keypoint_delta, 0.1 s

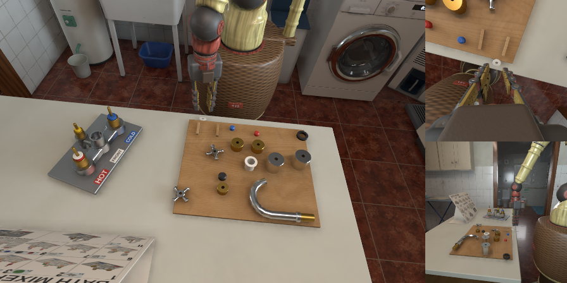R 1 617 620, 0 100 0, -97 0 -23, 31. Camera 686, 4 80 60, 100 -5 0

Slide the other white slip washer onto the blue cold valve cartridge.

R499503500501500500501500500
